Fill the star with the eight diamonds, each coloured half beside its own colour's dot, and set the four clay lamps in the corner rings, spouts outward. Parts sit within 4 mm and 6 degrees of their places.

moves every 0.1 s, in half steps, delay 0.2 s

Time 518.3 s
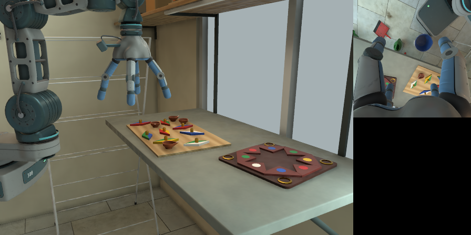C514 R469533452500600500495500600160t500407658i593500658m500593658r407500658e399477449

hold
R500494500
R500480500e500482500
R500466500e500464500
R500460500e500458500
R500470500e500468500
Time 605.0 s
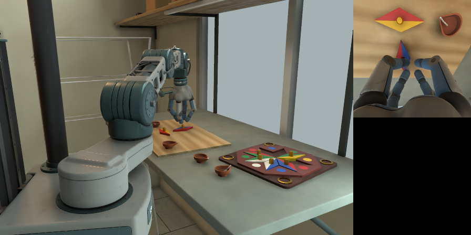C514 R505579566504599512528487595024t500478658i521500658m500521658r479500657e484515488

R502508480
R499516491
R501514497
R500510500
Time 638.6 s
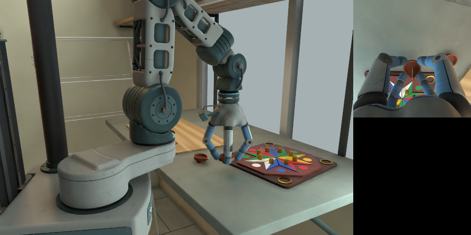C514 R537579452501600500513500599040t500470657i530500657m500530658r470500657e489469421

R587494599500462500500
R588498601502462499500
R587500599502462499500
R586500597502462499500
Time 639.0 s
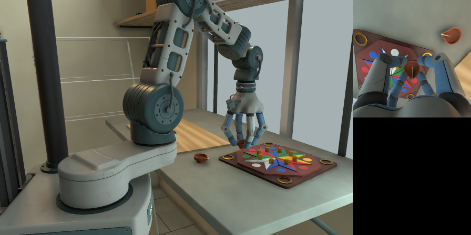C514 R554575471500600499487501599040t500470657i530500657m500530658r470500657e505474433

R586502597502462499500
R582504591503464498500
R572510578503470498500
R557514561503476498500
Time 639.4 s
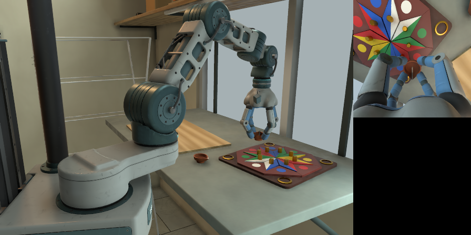C514 R572575491499600499460501592040t500470657i530500657m500530658r471500657e521488447

R540520541502484499500
R524524523502490499500
R512524512
R505518504
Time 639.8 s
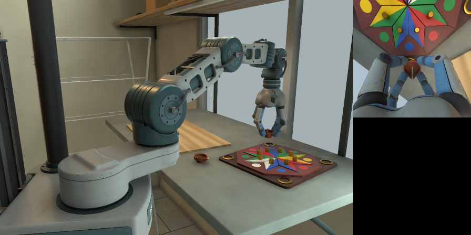C514 R584578504499600499444500583040t500470657i530500657m500530658r471500657e531509456

R503512501
R500506500
R500502500
hold
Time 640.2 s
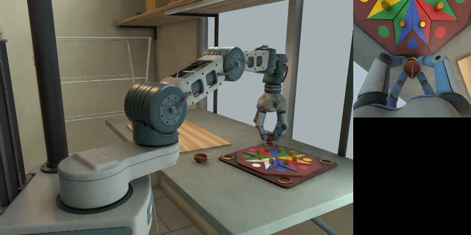C514 R585582506500600500442500582040t500470657i530500657m500530658r471500657e532513457

hold
R502502499500502500500
R502506499
R502512499500502500500
R500514500
